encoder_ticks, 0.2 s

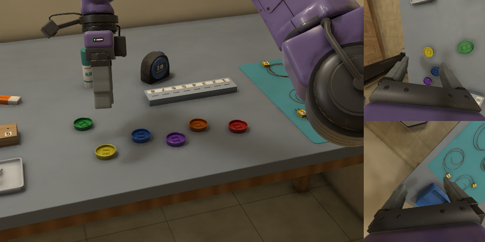R joints 112 -2 61 54 96 98 -162, 587 16 140, 0 0 -100, 0 100 0, 94. L joints 139 33 -50 75 27 -91 -98, 289 652 103, -38 -16 -91, 84 35 -42, 79. Torso joints 632. Camera -418 293 537, 82 24 -52, 28 -96 0
3323,2030,2743,2666,3137,3158,200,94,3634,2418,1481,2904,2350,1011,930,79,632

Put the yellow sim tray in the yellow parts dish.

3322,2028,2742,2662,3137,3158,199,94,3714,2377,1434,2944,2359,1034,898,94,632
